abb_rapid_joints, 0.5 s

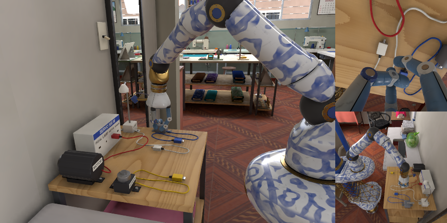R joints 2 42 -31 90 29 53 60, 547 -198 86, 6 2 -100, -23 -97 -3, 16, tips 0 22 119, 12 6 146, -12 6 147. Torso joints 528. Base. Camera 298 601 448, 24 -91 -33, -97 -24 -3
MoveAbsJ [2.2,42.0,-30.7,90.3,28.6,52.6,60.3], vmax, fine, tool0;
g_MoveTo 16.3;
Set_thumb [0.0,21.7,119.3];
Set_index [11.7,6.3,146.5];
Set_middle [-11.8,6.5,146.7];
Set_torso [527.7];
Set_base [0.0,0.0,0.0];

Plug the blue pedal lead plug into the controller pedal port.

MoveAbsJ [9.0,45.9,-23.7,80.2,16.6,63.5,29.5], vmax, fine, tool0;
g_MoveTo 15.9;
Set_thumb [0.0,21.6,118.5];
Set_index [11.7,5.8,145.6];
Set_middle [-12.1,6.3,146.1];
Set_base [-0.1,0.0,0.0];
